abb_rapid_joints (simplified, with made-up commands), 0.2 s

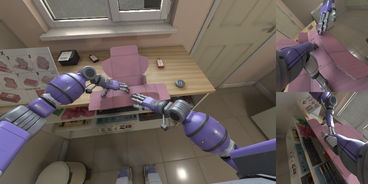R joints 10 36 -29 121 33 -46 -7, 359 -75 863, 18 17 -97, 69 69 24, 30, tips 55 104 74, 27 144 96, 5 153 102, -16 145 97. L joints 60 32 -56 73 86 -64 -64, 488 98 857, 2 -2 -100, -8 100 -2, 96, tips 15 37 105, 21 -130 107, 3 -132 107, -13 -131 104. Torso joints 506. Base. Head -6 54. Camera 109 -8 1391, 59 -6 -81, -10 -99 0
T_ROB_R: MoveAbsJ [10.2,35.8,-28.5,121.4,33.5,-46.1,-7.1], v10, fine, tool0;
T_ROB_R: g_MoveTo 29.7;
T_ROB_R: Set_thumb [55.4,103.8,74.2];
T_ROB_R: Set_index [27.2,143.6,96.3];
T_ROB_R: Set_middle [4.7,153.4,101.9];
T_ROB_R: Set_ring [-15.8,145.3,97.4];
T_ROB_L: MoveAbsJ [60.1,31.8,-56.5,73.1,86.4,-63.5,-63.7], v10, fine, tool0;
T_ROB_L: g_MoveTo 96.0;
T_ROB_L: Set_thumb [14.8,36.9,105.4];
T_ROB_L: Set_index [21.0,-130.1,106.6];
T_ROB_L: Set_middle [3.3,-131.7,107.4];
T_ROB_L: Set_ring [-12.7,-130.9,104.3];
Set_torso [506.2];
Set_base [0.0,0.0,0.0];
Set_head [-6.0,54.1];

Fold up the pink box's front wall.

T_ROB_R: MoveAbsJ [11.5,35.2,-28.7,120.4,33.7,-47.6,-6.7], v30, fine, tool0;
T_ROB_R: Set_thumb [55.3,103.8,74.3];
T_ROB_R: Set_index [27.1,143.6,96.3];
T_ROB_R: Set_middle [4.8,153.3,101.9];
T_ROB_R: Set_ring [-21.8,144.3,96.4];
T_ROB_L: MoveAbsJ [60.9,30.5,-58.7,71.0,83.5,-64.4,-62.1], v80, fine, tool0;
T_ROB_L: Set_thumb [14.1,31.1,109.4];
T_ROB_L: Set_index [21.0,-129.8,107.2];
T_ROB_L: Set_middle [4.2,-106.5,118.9];
T_ROB_L: Set_ring [-12.7,-131.2,103.9];
Set_torso [505.0];
Set_base [0.1,0.0,0.0];
